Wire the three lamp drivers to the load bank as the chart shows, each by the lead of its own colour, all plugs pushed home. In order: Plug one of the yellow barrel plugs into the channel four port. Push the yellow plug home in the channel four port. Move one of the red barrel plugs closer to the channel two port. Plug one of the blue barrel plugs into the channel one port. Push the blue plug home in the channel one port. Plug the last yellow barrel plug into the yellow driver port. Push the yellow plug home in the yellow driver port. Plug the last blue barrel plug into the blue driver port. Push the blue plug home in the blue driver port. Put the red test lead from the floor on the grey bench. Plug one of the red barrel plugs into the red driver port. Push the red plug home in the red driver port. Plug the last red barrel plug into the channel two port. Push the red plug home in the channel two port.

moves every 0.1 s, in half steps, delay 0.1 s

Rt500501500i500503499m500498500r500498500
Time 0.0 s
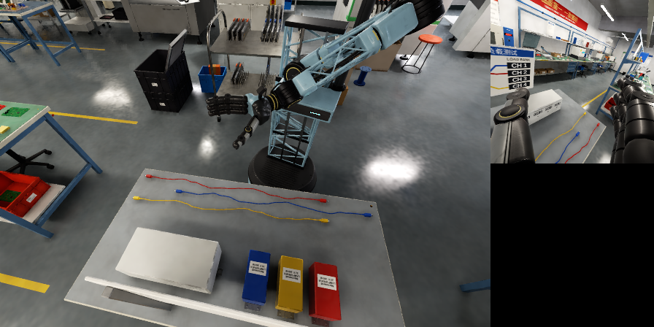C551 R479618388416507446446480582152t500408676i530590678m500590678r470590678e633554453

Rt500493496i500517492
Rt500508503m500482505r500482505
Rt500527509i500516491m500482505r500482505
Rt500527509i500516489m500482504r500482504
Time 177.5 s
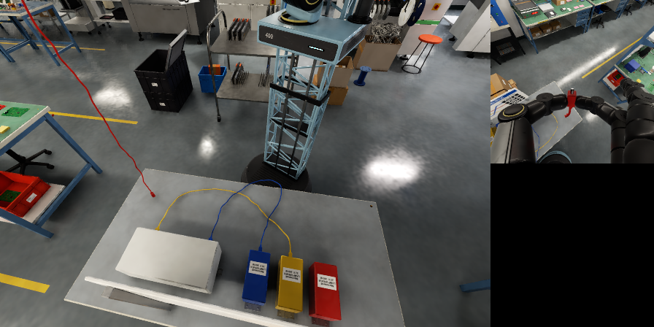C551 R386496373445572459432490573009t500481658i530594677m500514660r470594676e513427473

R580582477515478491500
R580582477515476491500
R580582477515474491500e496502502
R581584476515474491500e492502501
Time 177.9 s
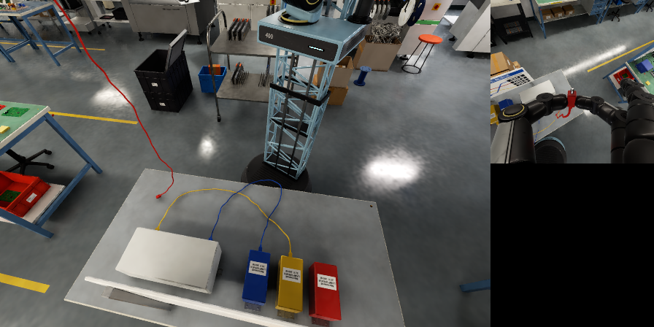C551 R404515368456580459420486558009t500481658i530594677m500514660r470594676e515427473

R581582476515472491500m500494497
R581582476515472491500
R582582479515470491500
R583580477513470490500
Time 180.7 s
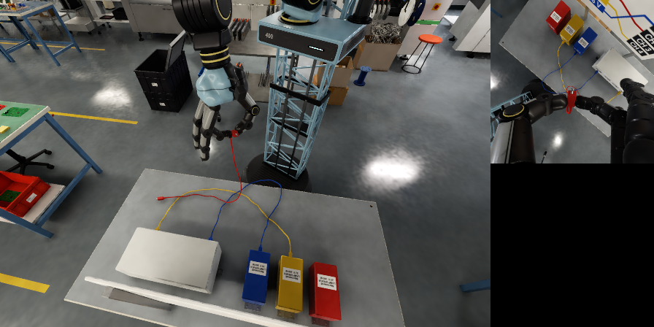C551 R490596352514597482413504451009t500481658i530594677m500514660r470594676e491446446

hold
hold
hold
hold
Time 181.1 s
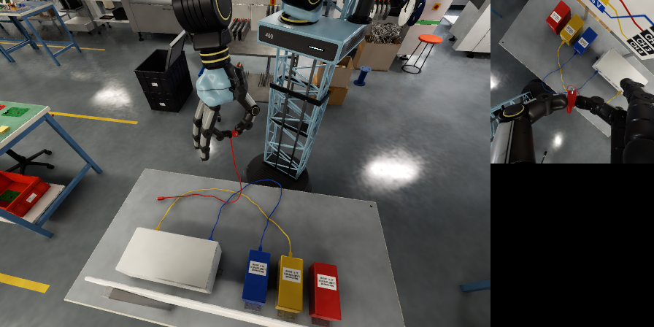C551 R490596352514597482413504451009t500481658i530594677m500514660r470594676e491446446

hold
hold
hold
hold
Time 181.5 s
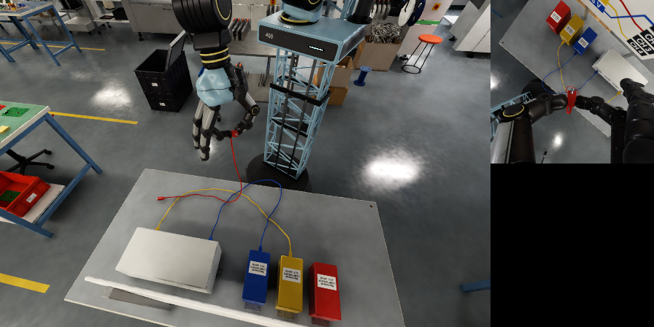C551 R490596352514597482413504451009t500481658i530594677m500514660r470594676e491446446

hold
hold
hold
hold
hold
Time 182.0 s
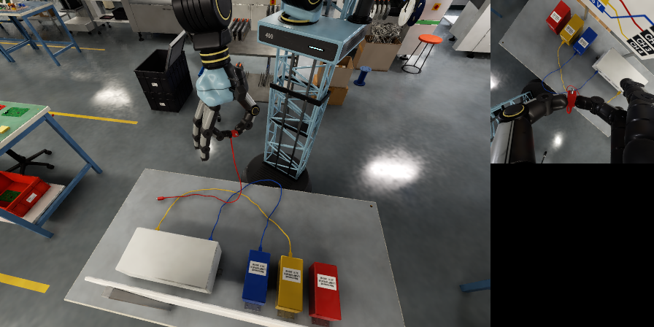C551 R490596352514597482413504451009t500481658i530594677m500514660r470594676e491446446

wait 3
R510508500502496501500
R521520499503492500500
R539538496504486498500
R552550493504480498500
R568564493506474499500
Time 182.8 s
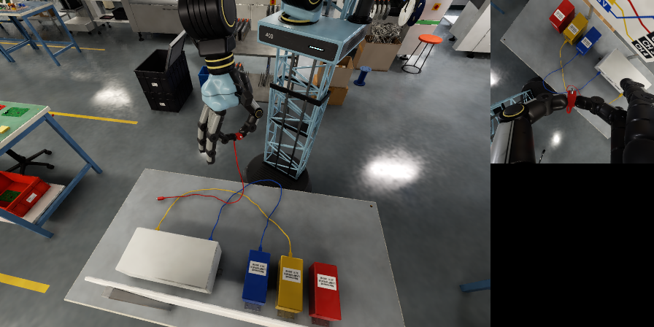C551 R496602352516598485418505444009t500481658i530594677m500514660r470594676e490450440

R579574495506472499500
R585580494506470499500e496550432
R585580494504470498500
R582580494501472498500
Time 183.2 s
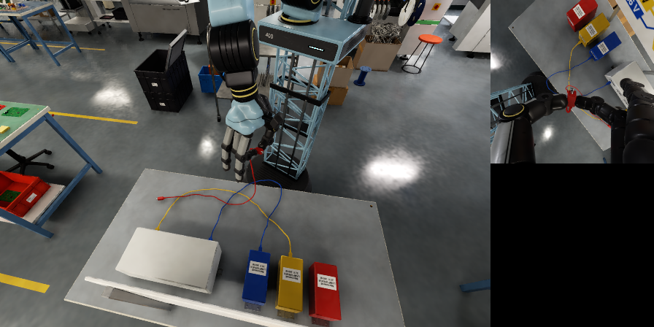C551 R513618351519598493431509428009t500481658i530594677m500514660r470594676e489459427

R583580496500472500500
R583580496499474502500
R583580496497474500500
R581582496497476500500
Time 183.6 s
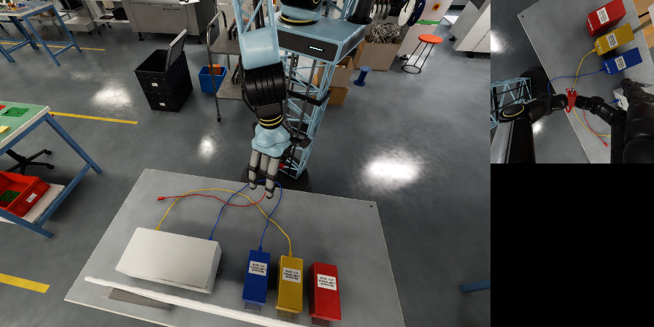C551 R529634350521598496446508417009t500481658i530594677m500514660r470594676e494470412

R579582497497476500500
R582582494497478503500
R582582494498480506500
R582582494498480506500
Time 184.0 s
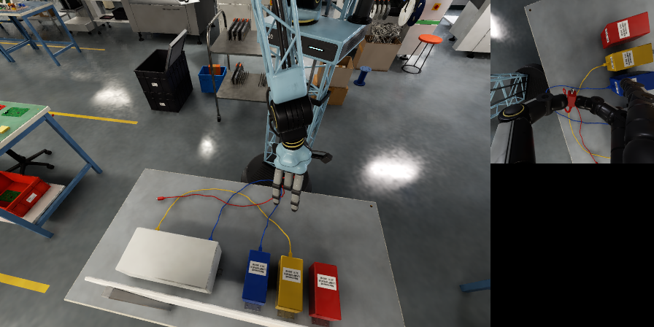C551 R546651349520598499459507409009t500481658i530594677m500514660r470594676e505481398

R582582494499480507500
R580582493499482507500
R582582492498486509500
R580584490500490510500
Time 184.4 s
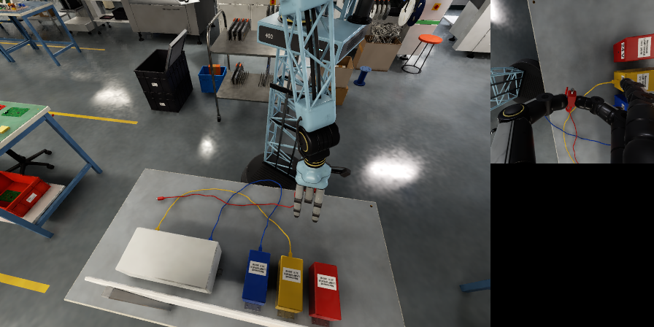C551 R562668348516599501471506405009t500481658i530594677m500514660r470594676e523493385

R580584487500496510500
R581584486500498510500e622568460
R579582485498500512500e626570468
R579582485498500512500
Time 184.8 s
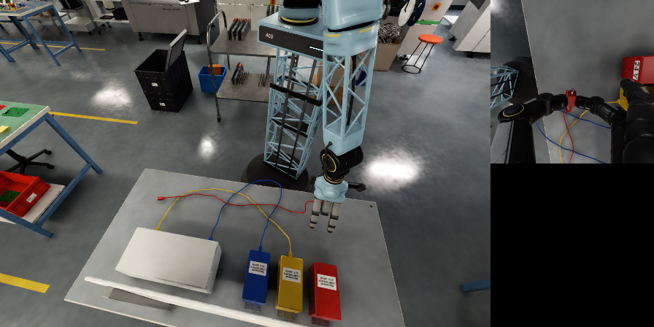C551 R576683346510599502473505404009t500481658i530594677m500514660r470594676e546508376

R579584485497500510500
R578584486498500509500
R578584486498500509500
R573578487497500507500t500504498m500495498
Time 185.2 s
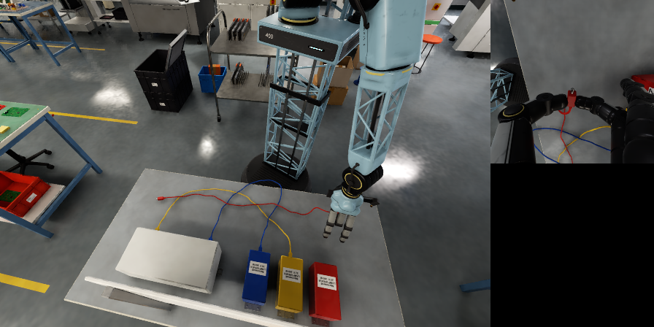C551 R593702343503600502473503404009t500481658i530594677m500514660r470594676e568524374

R564572488
R549562491497500503500
R536554493
R527544496
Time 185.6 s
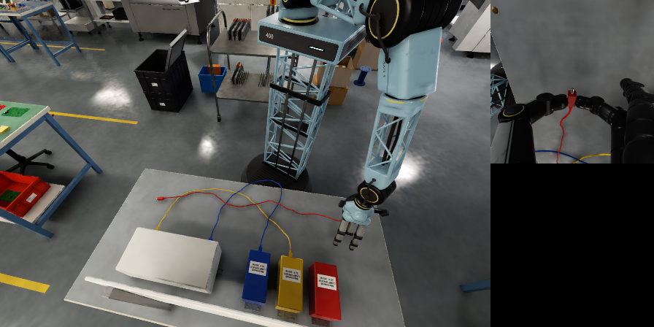C551 R604716341500600501473501404009t500481658i530594677m500514660r470594676e580538375

R521536496497500500500
R513526500494500501500
R507522501490500502500
R502520501490500502500
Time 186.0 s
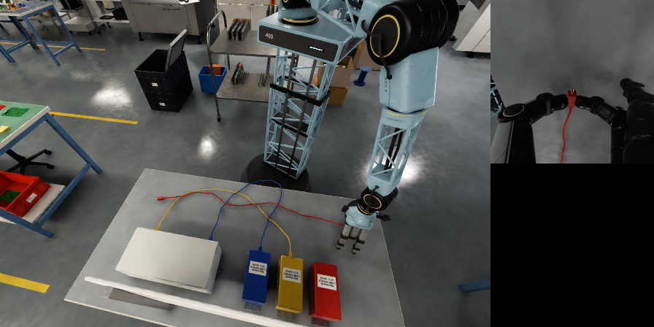C551 R607722340499600498472498404009t500481658i530594677m500514660r470594676e585544376

R502520501490500502500
R497518500
R499518502
R500514500497500500500
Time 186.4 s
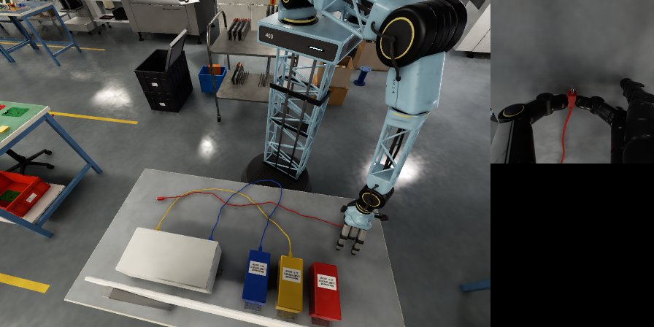C551 R607725340498600494472494404009t500481658i530594677m500514660r470594676e591547378

R500512500
R502506501
R500504500
hold
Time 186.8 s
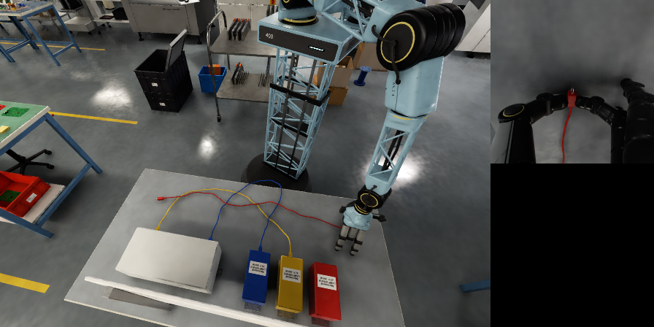C551 R607727341498600493472492404009t500481658i530595676m500514660r470595676e592548378

hold
hold
hold
hold
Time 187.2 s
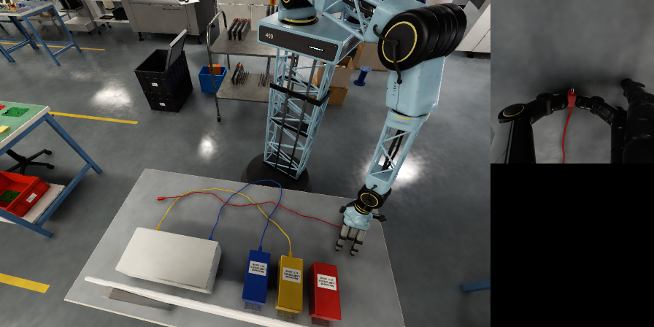C551 R607727340498600492472492404009t500481658i530595676m500514660r470595676e593548379

hold
Rt500502499m500497498
Rt500501500i500499500m500499500
Rt500499500i500499500m500501500
Ri500501500
Rt500498500i500500501m500501500
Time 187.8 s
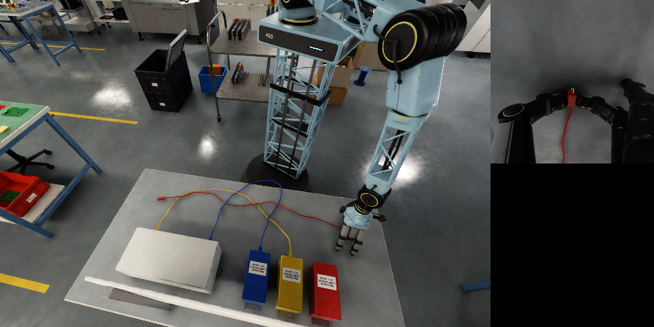C551 R607727340498600492472492404012t500480658i530596676m500516661r470595676e593548379

hold
Rt500495500i500499500m500505500
Rt500492500i500511493m500509500r500512494
Rt500490500i500521487m500511500r500518490
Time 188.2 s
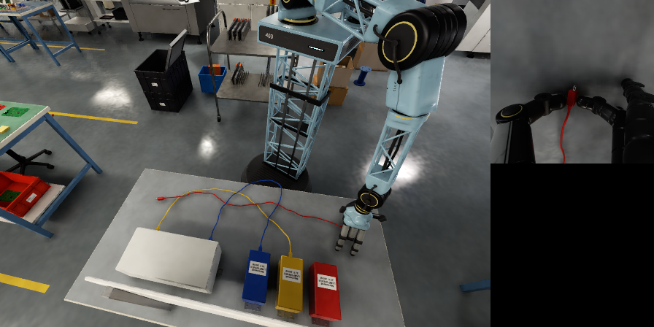C551 R607727340498600492472492404021t500476658i530598675m500520661r470597675e593549378

Rt500491500i500523485m500510500r500521487
Ri500517488r500517488
Rt500498500i500510492r500512491
Rr500508494
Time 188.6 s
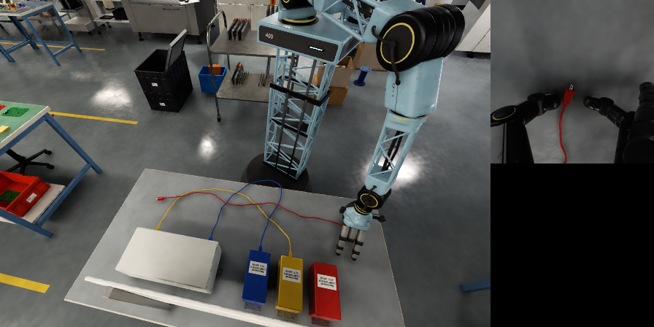C551 R607728340498600493472493404038t500468658i530622659m500530661r470620661e592549378

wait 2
Ri500501499
R499496502
R499488502
R499476502498500499500
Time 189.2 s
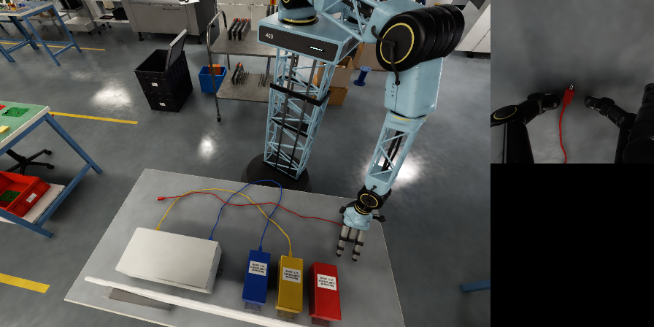C551 R607727340498600493472493404038t500468658i530624657m500530661r470624657e592548378

R500460500495500496500
R499452502489500494500
R499446502482500490500
R497448507474500487500
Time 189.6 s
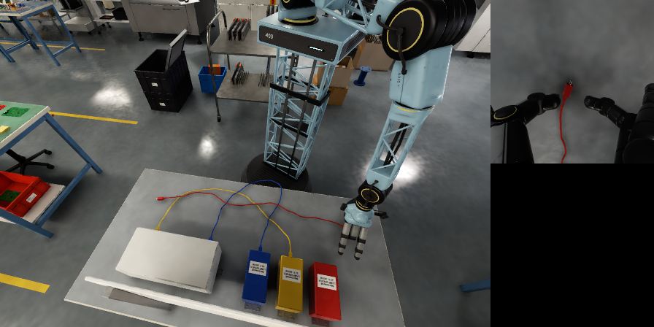C551 R607719340501599488472489405038t500468658i530625657m500530661r470624657e595538379

R495448506471498484500
R491458505470498480500e545468524
R487474503475498474500e503490503
R486490504481498469500
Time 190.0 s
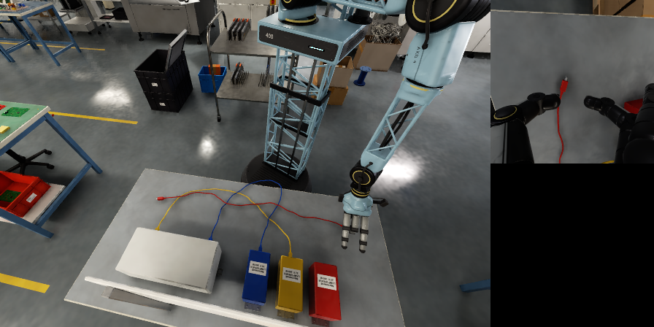C551 R607709341516593468471474408038t500468658i530625657m500530661r470624657e602531383

R485500503484496466500
R486504501491494464500e399528459
R489504504497494462500e383528459
R489502501505492463500e362530460
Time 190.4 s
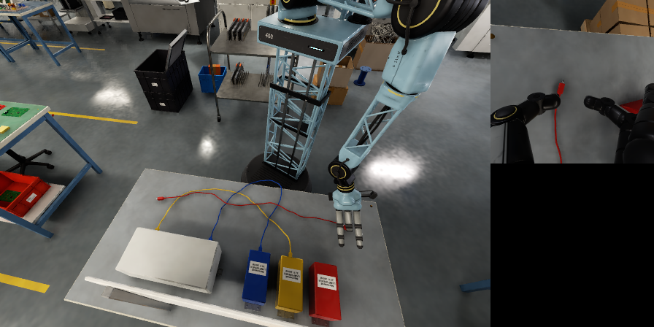C551 R605709341535586463468474409038t500468658i530625657m500530661r470624657e585535376

R487504503509490461500e346532465
R486502499510490462500e342538472
R486502499512490463500e355544482
R488502498511490465500e381548491
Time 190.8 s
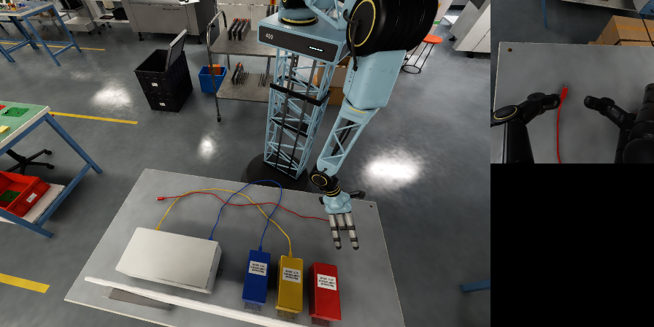C551 R603709342556577470468487406038t500468658i530625657m500530661r470624657e558541371

R490504500510492469500
R492504501507494475500
R494502501505496484500
R496502502503496490500
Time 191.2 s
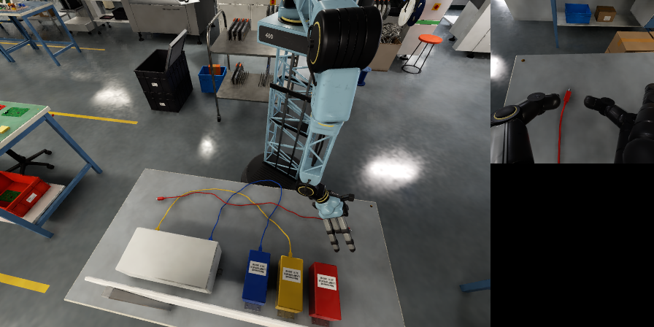C551 R602709342572566478471499404038t500468658i530625657m500530661r470624657e546549370

hold
hold
R500500500500500497500
hold
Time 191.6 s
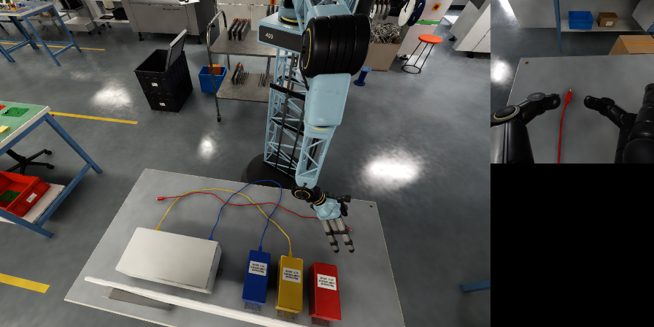C551 R602709342573565479472500404038t500468658i530625657m500530661r470624657e544550370

hold
Rt500502502i500502499m500498501r500501499
Rr500496504
Rt500502502
Rt500502502i500501499m500498501
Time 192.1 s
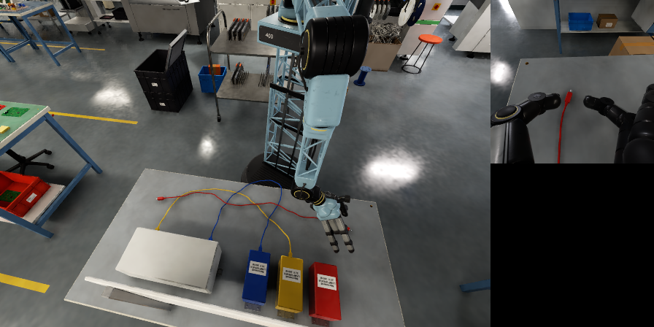C551 R602709342574564479472500404034t500470660i530626656m500528662r470620661e544550370

Rt500502502r500496503
Rt500502502m500498501r500496503
Rt500502502r500496503
Rt500502502m500498501r500496503
Rt500502502r500496503
Rt500502502m500498501r500496503
Rt500503501r500496503
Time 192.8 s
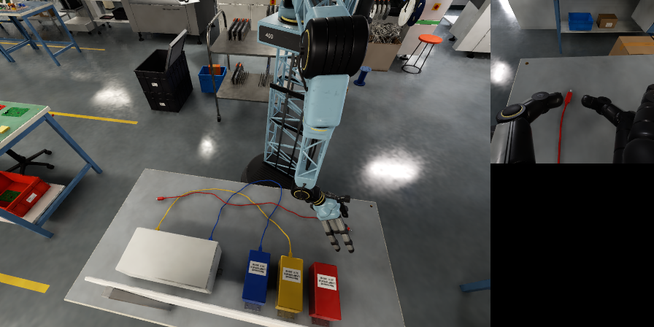C551 R602709342574564479472500404028t500473664i530627655m500525663r470614666e544550370

Rt500503501m500498501r500496503
Rt500504501r500496503
R500500503500502500500t500514500m500494502r500485509
R503500505500506500500t500515500m500494502r500485509
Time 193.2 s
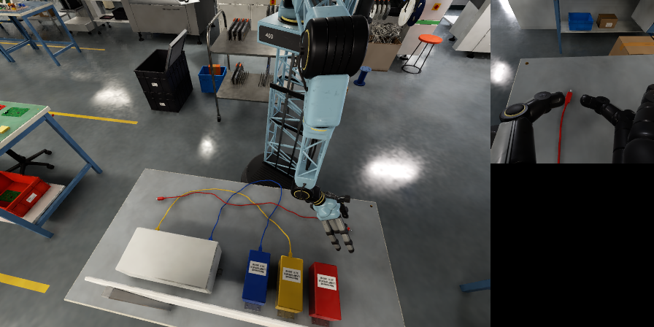C551 R602709342574564479472500404023t500477665i530627655m500523664r470609669e544550370

R505500509500514500500t500515499m500494502r500484508
R508500512500522500500t500509500m500494502r500484507
R510498513500526500500m500497502r500484507
R510498516500526500500t500501501m500499503r500483506
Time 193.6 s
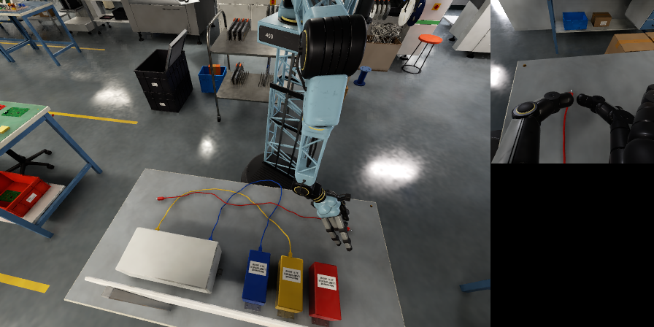C551 R603709344571564471462500408001t500492665i530627655m500516667r470589680e542550370

R510500513500524500500t500500501m500502503r500483505
R508500512499518502500t500500502m500503504r500483504
R505500507499512502500t500499502m500503504r500483503
R503500505t500499502m500503503r500483503
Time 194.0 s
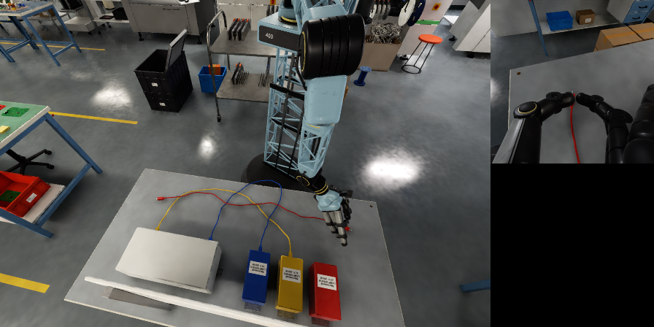C551 R604709346566564461449500414003t500492667i530627655m500518672r470568686e543550370

Rt500498502m500504503r500483502
R502500501500502500500t500497503m500504503r500483501
Rt500495504m500504503r500483500
Rt500494505m500504503r500483499
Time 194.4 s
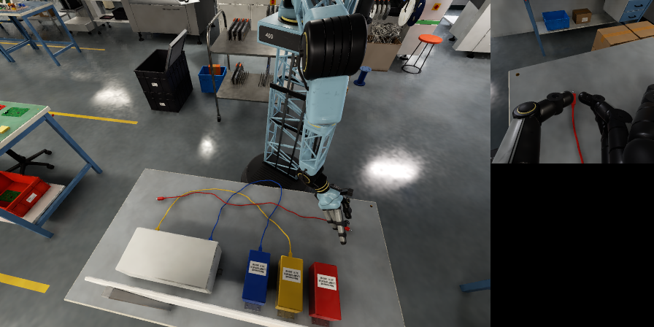C551 R605709346565564459447500415010t500489671i530627655m500523676r470547689e544550370

Rt500495504r500483499
Rr500483498
Rr500483497
Rr500483496
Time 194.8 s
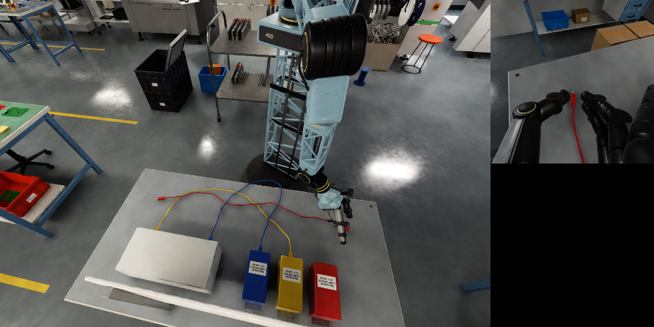C551 R605709346565564459447500415020t500483675i530627655m500526678r470523687e544550370

Rr500484496
Rr500507499
Rr500497498
Rr500487495
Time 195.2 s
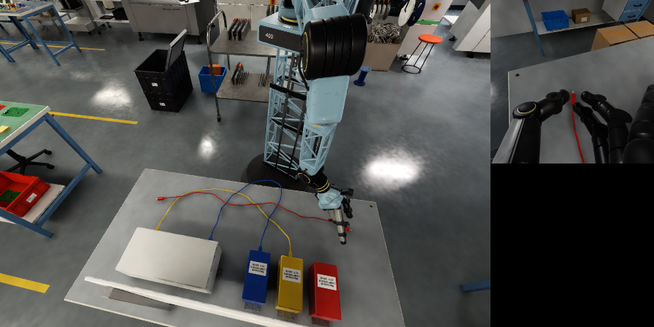C551 R605709346565564459447500415020t500483676i530627655m500526678r470516684e544550370

Rr500484494
Rr500485494
Rr500486493
Rr500488493
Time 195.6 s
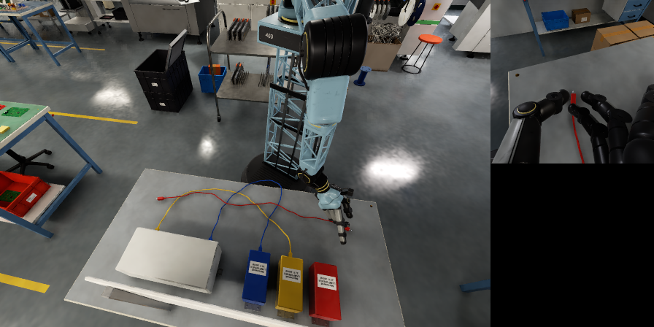C551 R605709346565564459447500415020t500483676i530627655m500526678r470499677e544550370

Rr500491494
Rr500495495
Rr500496496
Rr500496496
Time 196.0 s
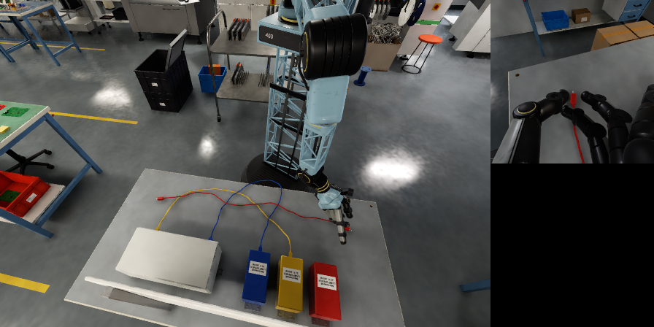C551 R605709346565564459447500415020t500483676i530627655m500526678r470487669e544550370

Rr500496496
Rr500497496
Rr500497496
R500504500r500498496
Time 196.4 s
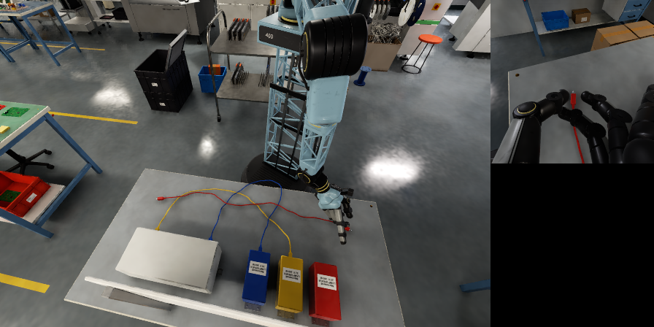C551 R605709346565564459447500415020t500483676i530627655m500526678r470483664e544550370

R502512501r500498496
R504524501r500498496
R508534499r500498496
R508536499r500498495
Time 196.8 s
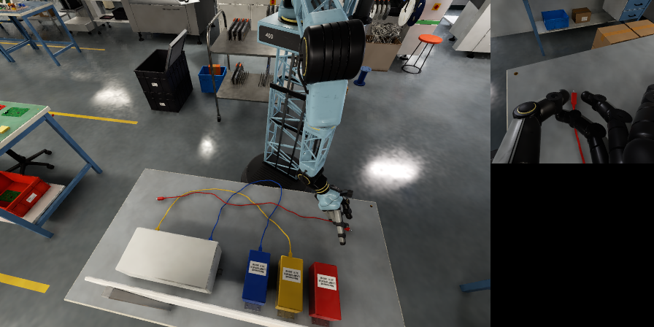C551 R606714346565564459447500415020t500483676i530627655m500526678r470480659e544555371

R507530501r500498495e509530502
R503520500r500498495e512522502
R503512500r500498495
Rr500498495
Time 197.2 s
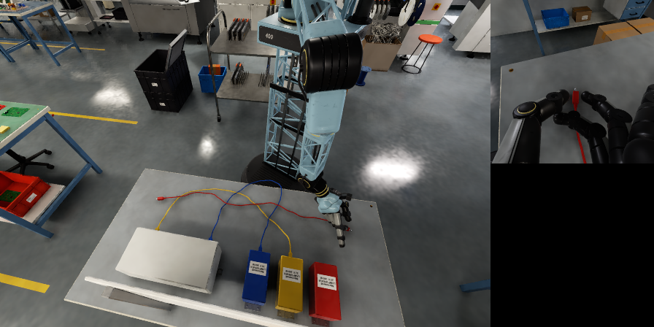C551 R607718346565564459447500415020t500483676i530627655m500526678r470477652e546559371

Rr500498495
R500500500r500498495
Rr500499495
Rr500499495
Rr500499495
Rr500499495
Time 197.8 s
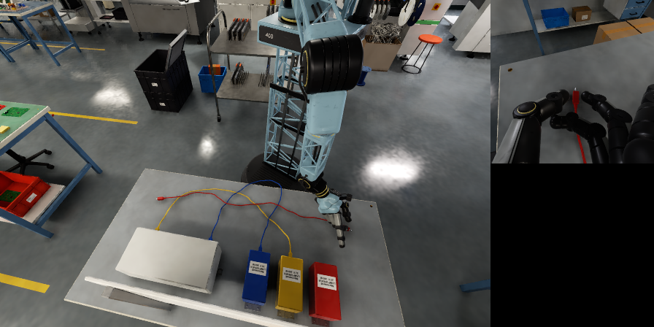C551 R607719346565564459447500415020t500483676i530627655m500526678r470474642e546560371

Rr500499495
Rr500499495
R500500500i500501499r500500496
R500508497r500500496
R502516494r500500496
R502522494r500500496
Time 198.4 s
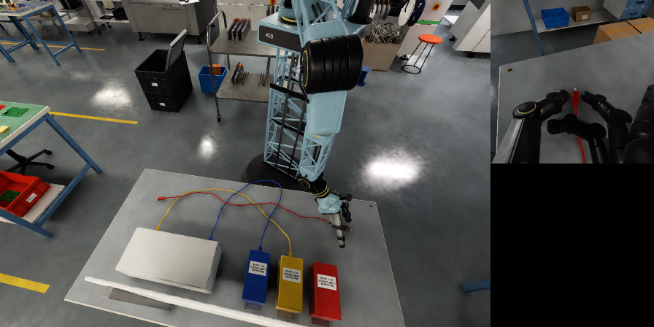C551 R607720346565564459447500415020t500483676i530627655m500526678r470474635e546561371

R502520494r500500496
R500518497r500500496
R498512499r500500496
R498508499r500500496
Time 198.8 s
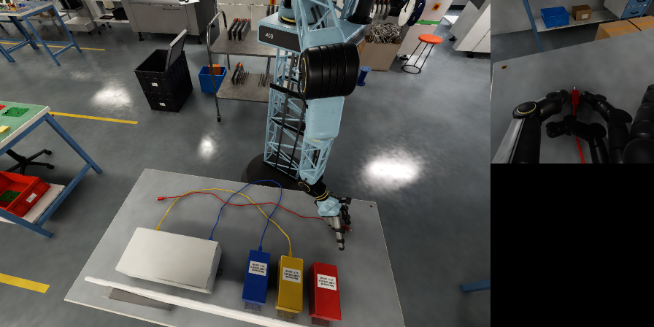C551 R607724344565564459447500415020t500483676i530627655m500526678r470474629e546565372

R500506500r500500496
R500504500r500500496
Rr500500496
Rr500501496
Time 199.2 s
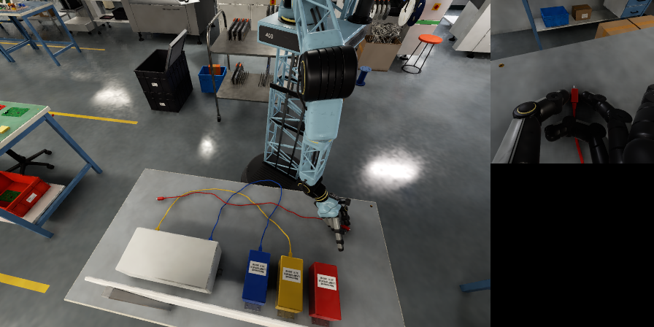C551 R607725344565564459447500415020t500483676i530627655m500526678r470474624e546566372

Rt500500501r500501496
Rr500501496
hold
Rm500493500r500500499
hold
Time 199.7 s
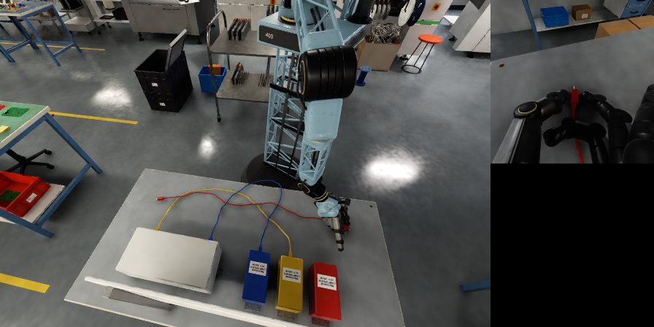C551 R607725344565564459447500415018t500483676i530627655m500525678r470475619e546565372

Rm500492500
Rt500499500m500491499
Rt500499499m500491498
Rm500490497
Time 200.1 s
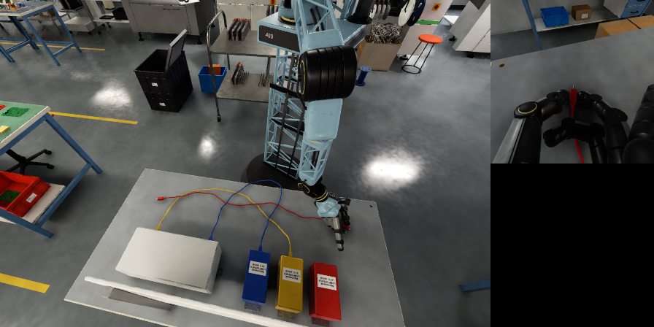C551 R607725344565564459447500415011t500483676i530627655m500518678r470475619e546565372

Rm500491497
Rt500501499
Rt500503499
Rt500505499
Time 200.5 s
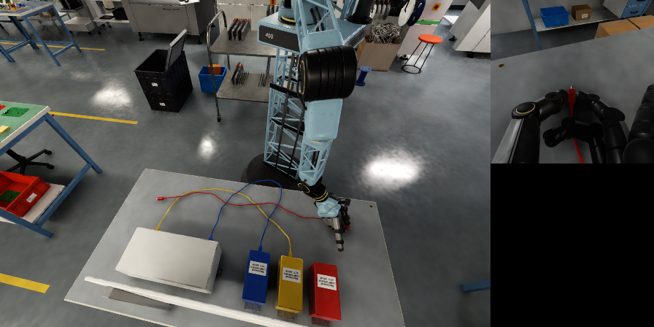C551 R607725344565564459447500415010t500481676i530627655m500515678r470475619e546566372

Rt500507500
Rt500508500
Rt500509499
Rt500509498
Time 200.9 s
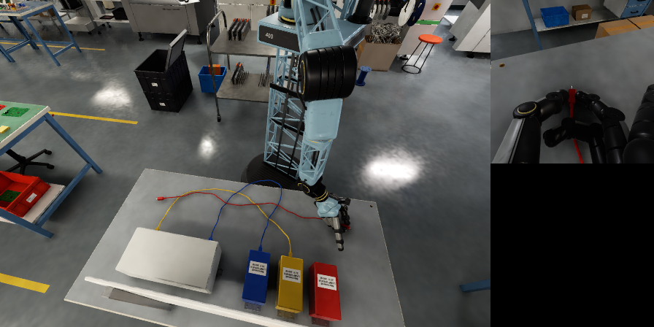C551 R607725345565564459447500415009t500483677i530627655m500516678r470475619e546565372

R498494496
R498484493500502500500
R496470486498508499500
R494460485498516499500
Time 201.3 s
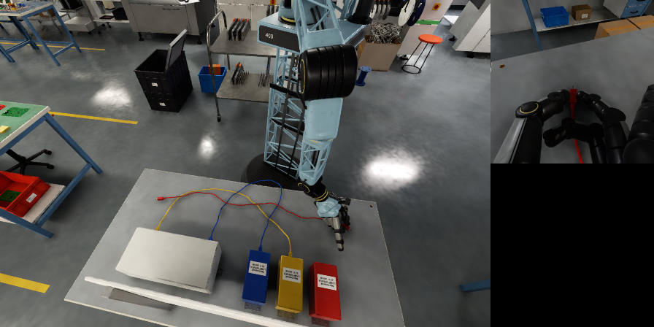C551 R607723344565564459446500416009t500485677i530627655m500517678r470475619e545563372

R488452480497524497500e501462496
R485452480497530497500
R479454478495534496500
R475458480495538496500
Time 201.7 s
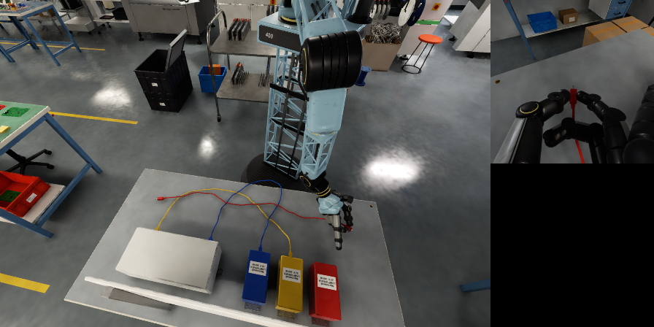C551 R604713339556562445430500428009t500485677i530627655m500517679r470475619e545556371

R469464478495540496500
R468470479495540496500
R465480482497540497500
R463484483497540500500e503498500
